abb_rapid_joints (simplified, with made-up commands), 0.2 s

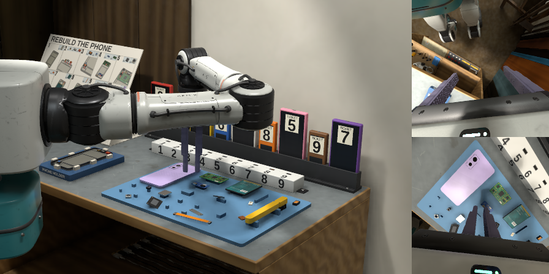R joints 99 84 -93 110 -87 95 26, 381 -435 65, 1 1 -100, -1 -100 -1, 17. L joints 116 45 -88 121 -64 97 -102, 337 159 181, 0 0 -100, 0 100 0, 128. Torso joints 264. Camera -1168 -424 639, 95 -3 -31, -3 -100 1
T_ROB_R: MoveAbsJ [99.4,84.3,-93.4,109.6,-86.9,94.5,26.1], v10, fine, tool0;
T_ROB_R: g_MoveTo 16.9;
T_ROB_L: MoveAbsJ [115.9,44.9,-88.0,121.1,-63.5,97.4,-101.6], v10, fine, tool0;
T_ROB_L: g_MoveTo 128.0;
Set_torso [263.9];

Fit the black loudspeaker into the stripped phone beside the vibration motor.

T_ROB_R: MoveAbsJ [98.6,90.5,-92.2,107.0,-88.1,95.9,24.6], v300, fine, tool0;
T_ROB_L: MoveAbsJ [116.0,44.9,-88.0,121.1,-63.5,97.4,-101.5], v10, fine, tool0;
